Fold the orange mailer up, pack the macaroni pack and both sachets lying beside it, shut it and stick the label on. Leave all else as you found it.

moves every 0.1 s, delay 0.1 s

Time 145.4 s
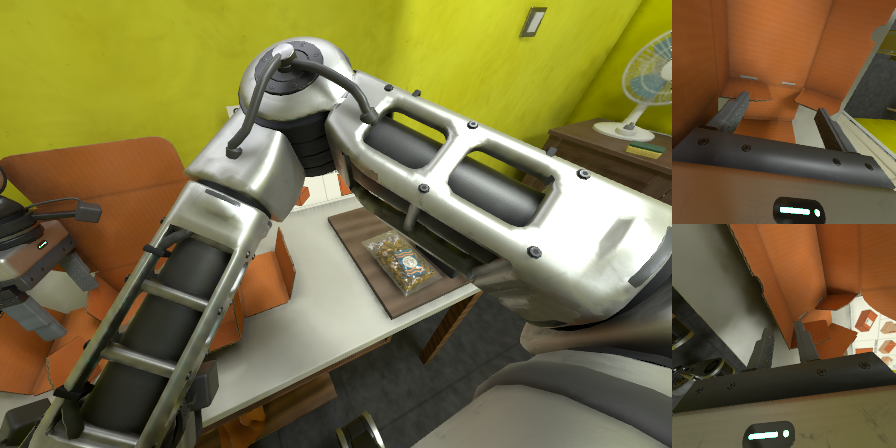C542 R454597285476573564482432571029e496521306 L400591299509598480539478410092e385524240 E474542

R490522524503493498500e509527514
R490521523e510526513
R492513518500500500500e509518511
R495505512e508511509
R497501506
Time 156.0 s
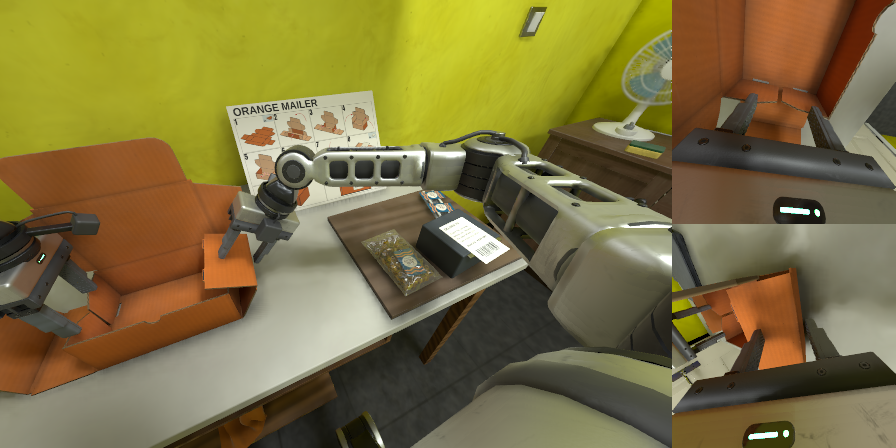C542 R453593327442579481571560536058e559547332 L399594300500600500540500408071e382523233 E474542

R476508496515503489500
R481508499515503488500
R487510502515503488500
R491510505515504489494
R495511506514505489500e472486494
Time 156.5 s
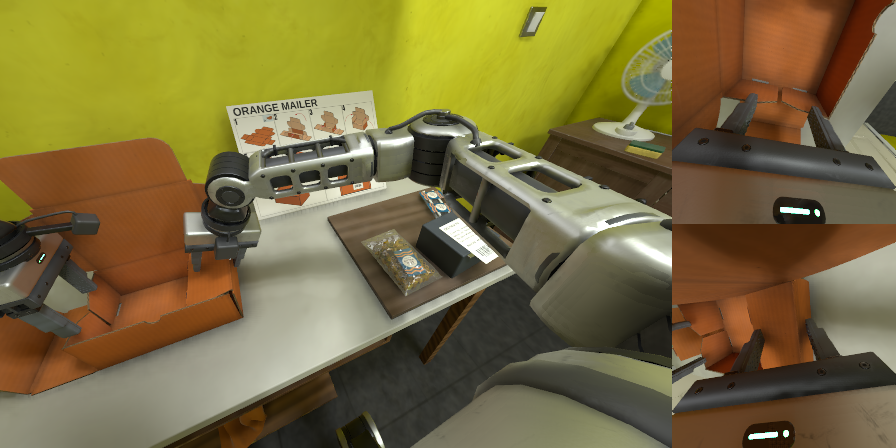C542 R444597326460591507583533545056e538540332 L399594300500600499540499408071e382523233 E474542

R497512507514505488494
R498514508514505487500
R498514507513505488490
R501513507510505492489
R502514505506503496486
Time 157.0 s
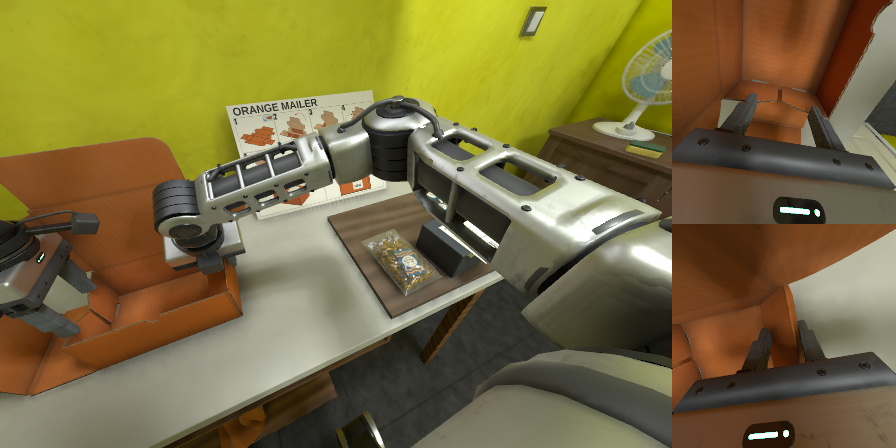C542 R443602329482592534591503541037e522535328 L399594300500600499540499409071e382523233 E474542

R504513505503501499500
R504516504502500500490
R506519504
R505522504500500499481
R505519503
